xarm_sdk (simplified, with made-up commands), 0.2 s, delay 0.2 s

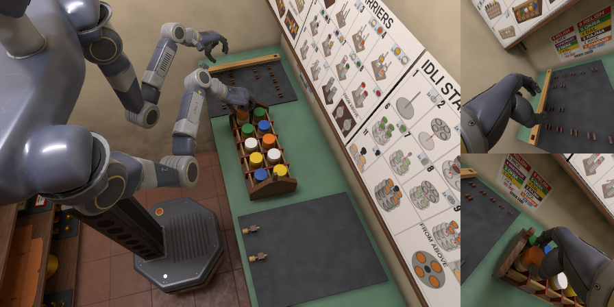R 455 198 136, 14 -1 -99, 99 -1 14, 40, tips 15 20 124, 23 74 125, 6 75 125, -10 43 56, -22 42 51. L 425 458 191, 26 5 -96, -84 -47 -25, 45, tips 15 -17 124, 24 -77 125, 6 -77 125, -10 -41 66, -22 -39 59. Base. Camera 308 -485 944, 6 52 -85, 97 -22 -6
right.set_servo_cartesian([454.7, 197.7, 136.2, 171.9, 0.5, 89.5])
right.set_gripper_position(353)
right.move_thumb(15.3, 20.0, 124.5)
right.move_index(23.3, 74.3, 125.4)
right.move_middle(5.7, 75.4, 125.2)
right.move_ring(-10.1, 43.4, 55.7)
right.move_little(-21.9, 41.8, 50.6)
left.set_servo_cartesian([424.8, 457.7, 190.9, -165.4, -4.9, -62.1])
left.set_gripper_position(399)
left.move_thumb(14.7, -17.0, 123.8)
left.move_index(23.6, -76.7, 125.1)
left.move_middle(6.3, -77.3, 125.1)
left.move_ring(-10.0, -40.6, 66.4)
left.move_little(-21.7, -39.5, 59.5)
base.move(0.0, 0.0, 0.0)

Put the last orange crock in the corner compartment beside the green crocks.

right.set_servo_cartesian([454.7, 198.3, 105.0, 171.8, 0.4, 89.5])
right.set_gripper_position(222)
right.move_thumb(15.8, 34.0, 121.5)
right.move_index(22.7, 67.7, 124.3)
right.move_middle(5.6, 68.6, 123.5)
right.move_ring(-10.4, 42.8, 55.9)
right.move_little(-21.5, 41.8, 50.6)
left.set_servo_cartesian([424.8, 457.7, 190.9, -165.3, -4.8, -62.1])
left.set_gripper_position(401)
left.move_thumb(14.8, -16.7, 123.8)
left.move_index(23.6, -76.8, 125.0)
left.move_middle(6.3, -77.4, 125.1)
left.move_ring(-10.0, -40.7, 66.5)
left.move_little(-21.5, -39.5, 59.5)
